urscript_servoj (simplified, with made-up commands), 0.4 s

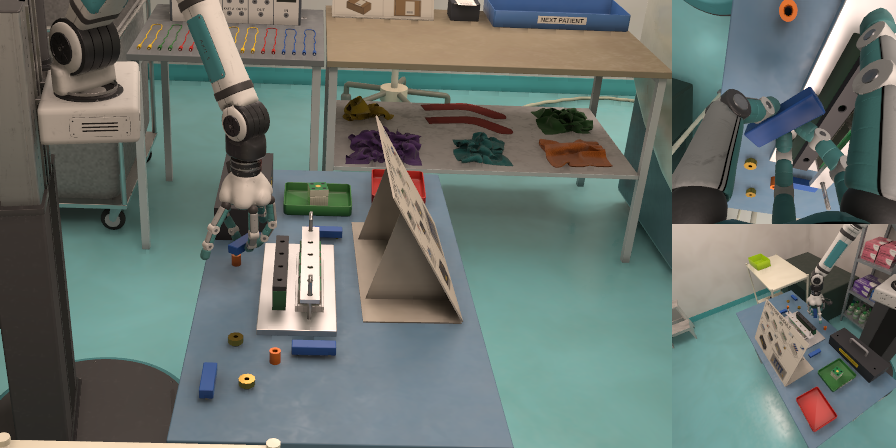R joints 49 32 117 1 31 -6, 363 -345 925, 0 0 -100, 73 -69 0, 22, tips 0 -20 147, 96 -31 143, 11 15 146, -11 15 146, -89 -29 145. Torso joints 760. Base. Camera 204 -1991 1802, 18 87 -45, 98 -18 4
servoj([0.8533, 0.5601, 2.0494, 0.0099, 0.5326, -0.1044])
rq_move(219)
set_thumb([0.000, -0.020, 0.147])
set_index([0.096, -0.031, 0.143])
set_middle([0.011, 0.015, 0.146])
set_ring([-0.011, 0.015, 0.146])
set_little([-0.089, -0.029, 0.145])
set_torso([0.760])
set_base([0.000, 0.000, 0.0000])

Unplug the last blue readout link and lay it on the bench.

servoj([0.9291, 0.7138, 2.0371, 0.0049, 0.3921, -0.7271])
rq_move(243)
set_thumb([0.000, -0.011, 0.143])
set_index([0.096, -0.031, 0.142])
set_middle([0.013, 0.010, 0.145])
set_ring([-0.013, 0.009, 0.144])
